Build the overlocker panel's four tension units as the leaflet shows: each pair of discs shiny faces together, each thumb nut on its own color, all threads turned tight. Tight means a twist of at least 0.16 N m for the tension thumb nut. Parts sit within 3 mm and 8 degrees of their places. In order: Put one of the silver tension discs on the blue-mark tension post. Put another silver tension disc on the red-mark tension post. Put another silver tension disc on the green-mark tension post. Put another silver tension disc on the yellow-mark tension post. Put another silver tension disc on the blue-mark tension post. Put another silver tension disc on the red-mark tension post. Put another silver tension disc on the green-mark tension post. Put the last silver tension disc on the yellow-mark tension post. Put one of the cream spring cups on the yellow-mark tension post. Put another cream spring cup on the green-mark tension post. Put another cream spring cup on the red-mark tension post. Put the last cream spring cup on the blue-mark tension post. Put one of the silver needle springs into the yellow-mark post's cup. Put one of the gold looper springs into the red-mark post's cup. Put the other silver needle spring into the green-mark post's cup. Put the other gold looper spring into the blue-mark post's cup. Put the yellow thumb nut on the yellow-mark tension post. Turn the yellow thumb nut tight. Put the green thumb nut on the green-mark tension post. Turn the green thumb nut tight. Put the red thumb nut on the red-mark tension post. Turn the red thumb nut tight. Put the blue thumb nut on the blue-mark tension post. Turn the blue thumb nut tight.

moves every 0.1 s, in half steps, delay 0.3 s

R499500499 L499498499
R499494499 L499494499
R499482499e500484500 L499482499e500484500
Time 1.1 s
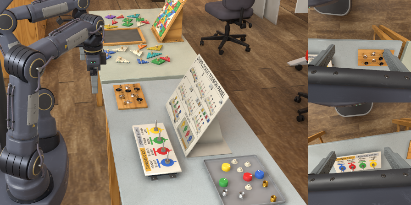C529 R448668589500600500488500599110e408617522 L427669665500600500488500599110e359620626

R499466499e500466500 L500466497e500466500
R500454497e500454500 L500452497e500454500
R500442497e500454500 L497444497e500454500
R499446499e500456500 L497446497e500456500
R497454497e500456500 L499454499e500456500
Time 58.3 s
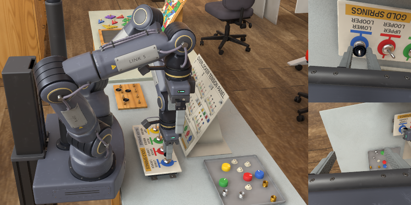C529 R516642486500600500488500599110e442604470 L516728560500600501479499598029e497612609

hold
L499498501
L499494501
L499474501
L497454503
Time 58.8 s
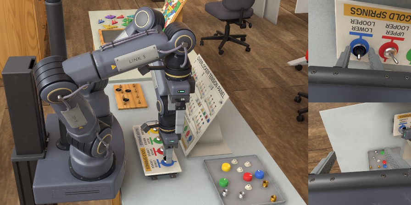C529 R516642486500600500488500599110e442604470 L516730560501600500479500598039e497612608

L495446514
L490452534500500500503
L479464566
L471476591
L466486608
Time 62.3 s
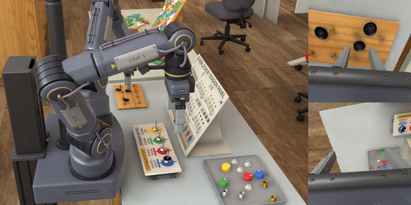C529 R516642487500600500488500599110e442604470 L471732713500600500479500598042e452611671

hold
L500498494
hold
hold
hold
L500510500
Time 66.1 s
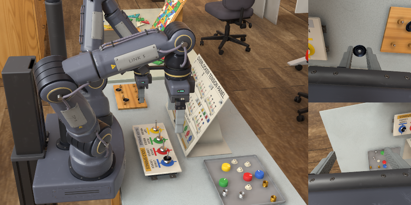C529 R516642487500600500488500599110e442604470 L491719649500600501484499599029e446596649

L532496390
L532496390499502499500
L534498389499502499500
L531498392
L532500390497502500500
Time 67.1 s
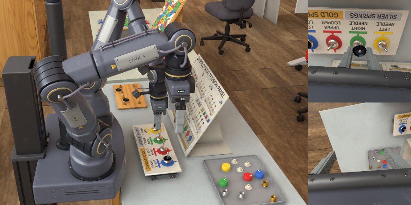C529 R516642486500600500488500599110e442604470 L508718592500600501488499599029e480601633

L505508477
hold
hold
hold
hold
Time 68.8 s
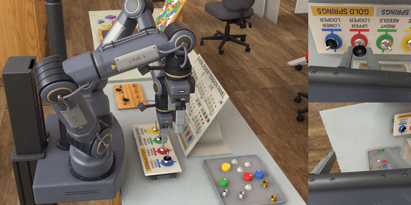C529 R516642486500600500488500599110e442604470 L512721578500600500489500599029e487605625

L497500503
hold
L499502501
L499512501
L499524501
L496532502
L496532502
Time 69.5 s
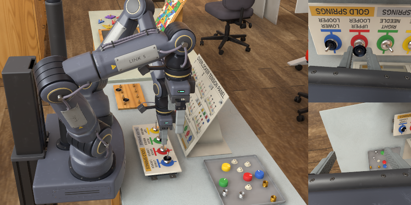C529 R516642486500600500488500599110e442604470 L513723578500600500490500599029e489605624

L497522503
L497510503500500500510
L497504503500500500509
hold
hold
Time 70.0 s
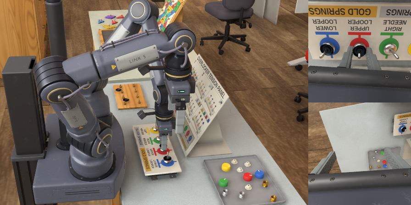C529 R516642486500600500488500599110e442604470 L512730578500600500490500599029e492608620

hold
hold
L500494500
L499474501
L497454503499498499503
L492446514500494500500e464478538
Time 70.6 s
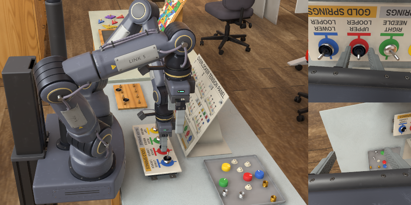C529 R516642486500600500488500599110e442604470 L512730578500600500490500599038e492608620

L485450530500488500500
L475464562500480500500
L466478589500474500500
L458488606500472500500
L456494607500474500500
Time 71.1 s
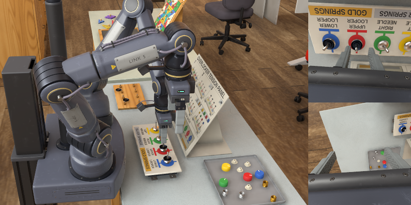C529 R516642486500600500488500599110e442604470 L510718584500600500482500598041e482602630

L456496610500472500500
L456500610500472500500
L456502610501472501500
L455502609501472501500
L456502610501472501500
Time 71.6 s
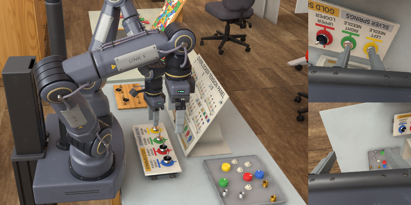C529 R516642486500600500488500599110e442604470 L501717609501600500460501592041e462597643

L458504609500472500500
L458506609500472500500
L458506609503472500500
L459508610503474500500
L459508610503474500500
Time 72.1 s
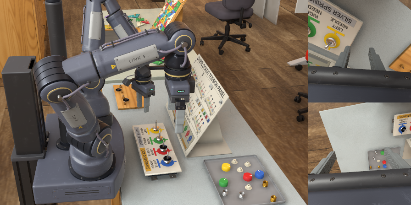C529 R516642487500600500488500599110e442604470 L490718637500600499439501579041e444596647

L458510609501472501500
L459510610501472501500
L458512612500472500500
L458512612500472500500
L458514609501472501500
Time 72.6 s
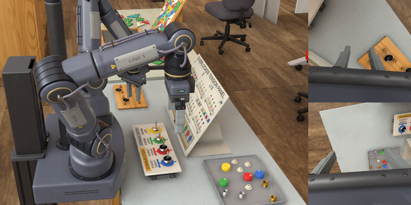C529 R516642487500600500488500599110e442604470 L478721667500600500420500560041e441596648

L459516607503474500500
L458518609503472500500
L458520606501472501500
L462524602500474500500
L466528591500478500500
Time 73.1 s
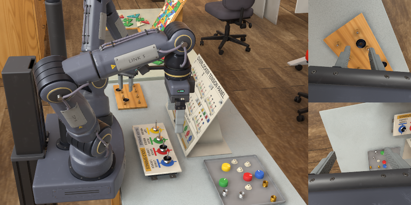C529 R516642487500600500488500599110e442604470 L468724692500600500409500541041e448600656

L472528567501484499500
L483526542503490500500
L492516517
L497504506501498501500
hold
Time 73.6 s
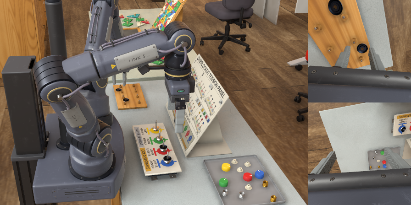C529 R516642487500600500488500599110e442604470 L459731715500600500402500522041e453610669

hold
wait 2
L498498496
L500498494
hold
hold
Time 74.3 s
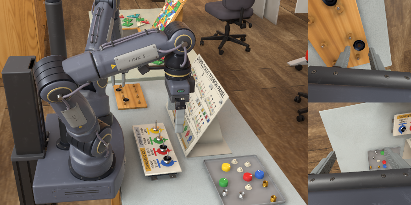C529 R516642487500600500488500599110e442604470 L459732716500600500402500521041e454610670

hold
L499510499
L499522499
L500530500
L500526500
L499518499
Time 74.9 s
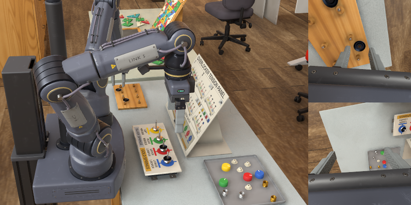C529 R516642487500600500488500599110e442604470 L459734715500600500402500521041e455611671

L499510499
hold
hold
L500498500500500500480
hold
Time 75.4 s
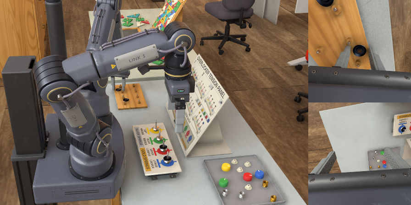C529 R516642487500600500488500599110e442604470 L459739715500600500402500521041e456614674

hold
hold
hold
hold
hold
hold
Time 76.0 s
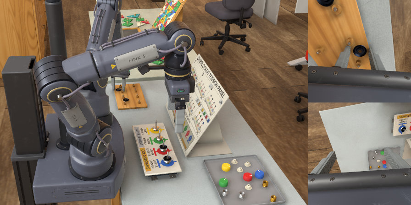C529 R516642487500600500488500599110e442604470 L459739715500600500402499521039e456614674

L499496499
L500478497500506500500
L501458493500512500500
L510446469500518500500
L524446440499522499500
L533456416499524499500
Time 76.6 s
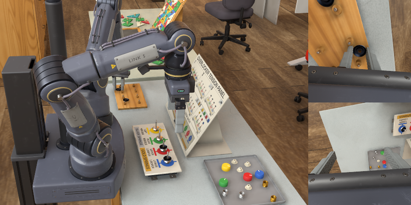C529 R516642487500600500488500599110e442604470 L460736715499600500403499524029e455611671

L538464404500526500500
L541474396500526500500
L544478393500526500500
L541482396499524499500
L542482394499524499500
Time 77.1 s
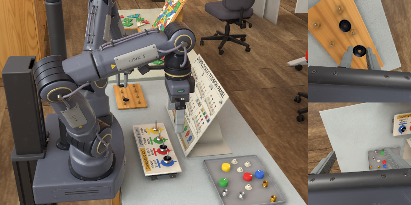C529 R516642487500600500488500599110e442604470 L467725697500600500410500543029e449600656

L544484393500526500500
L542488394499526501500
L544490393497524500500
L544490393499524499500
L542492394499524499500
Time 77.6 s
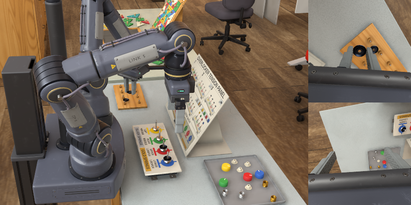C529 R516642487500600500488500599110e442604470 L478720670500600501422499562029e442596648

L542492394500526500500
L542494394499524501500
L544494396497524500500
L544496393497526500500
L544498393499526499500e569508491
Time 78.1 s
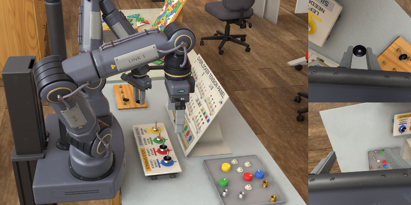C529 R516642487500600500488500599110e442604470 L490718643500600501437499578029e446596647

L544500393499524499500
L544502396499524499500
L542504397497524500500
L538506404497520500500
L529508428499514499500
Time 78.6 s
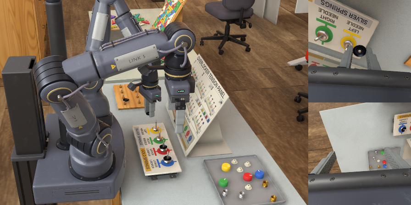C529 R516642487500600500488500599110e442604470 L502718613500600501458499591029e464598643

L519510454500510500500
L506508479
hold
L499500501499500499500
L497498503
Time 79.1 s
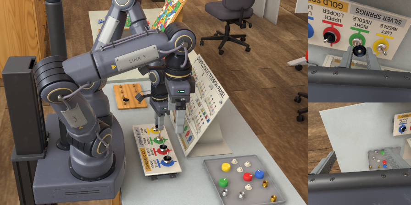C529 R516642486500600500488500599110e442604470 L509720597500600500469499595029e478601634

hold
L497502503
L497504503
L497508503
L499510501
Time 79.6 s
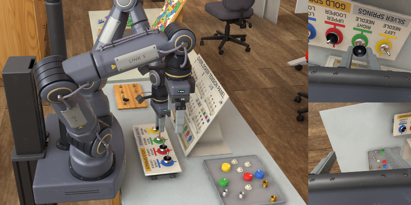C529 R516642486500600500488500599110e442604470 L509720596500600500469500595029e478601635

L499508501
hold
hold
hold
hold
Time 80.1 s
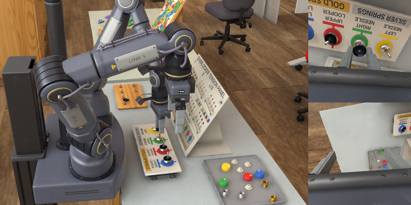C529 R516642486500600500488500599110e442604470 L509722597500600500469500595029e479602634

hold
hold
L497500503
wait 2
L496512502
L496526502
L497534503
L497532503
L497524503
L497514503500500500510
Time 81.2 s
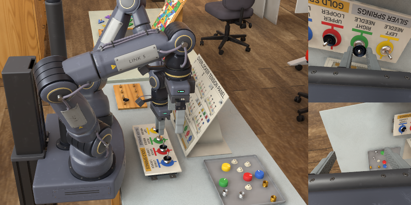C529 R516642486500600500488500599110e442604470 L509725597500600499469501595029e482603632

hold
hold
hold
hold
hold
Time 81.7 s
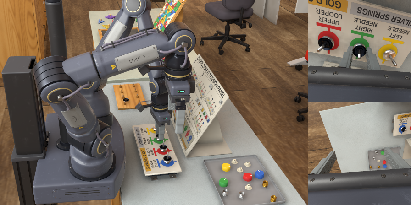C529 R516642486500600500488500599110e442604470 L509730597500600499469501595033e485604631

L497496500
L497482500
L497466500500498500503
L497454503500492500500
L495452509500484500500
L488460527500474500500
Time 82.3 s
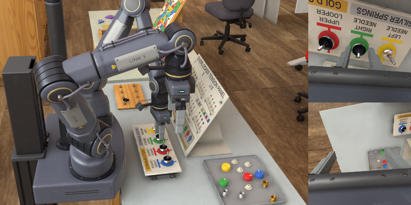C529 R516642486500600500488500599110e442604470 L509727597500600500469500595039e483603632

L479472549500466500503
L469484570500462500500
L464490582500462500500
L460496586500462500500
L460498586501464501500
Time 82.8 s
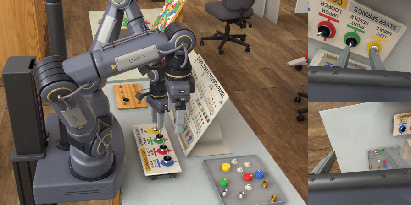C529 R516642486500600500488500599110e442604470 L505718606500600500448500585042e469598639

L463502586501464501500
L464502584500464500500
L463504586501462499500
L461506585503464500500
L464508584501464501500
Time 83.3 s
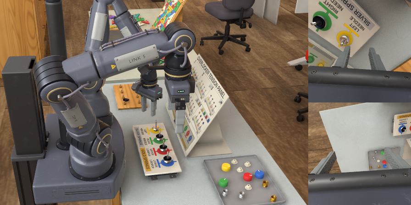C529 R516642487500600500488500599110e442604470 L495718630500600499421501561042e453596645

L464508584500464500500
L464508587500462500500
L464510584501462501500
L464512584503462500500
L463514583501464499500
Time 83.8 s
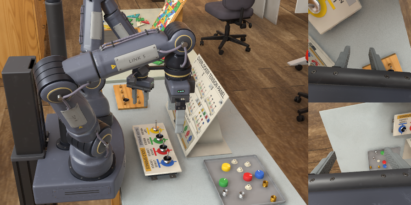C529 R516642487500600500488500599110e442604470 L487720649500600499406500535042e444596647

L464514584500464500500
L463516583501464501500
L466520583501464501500
L465522580500464500500
L468526574500466500500
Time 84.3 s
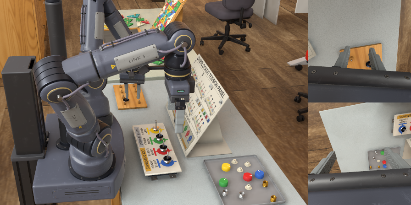C529 R516642487500600500488500599110e442604470 L478724671500600500400500503042e446597650

L472528562503470500500
L481528543503478500500
L489522523500486500500
L495512509500492500500
hold
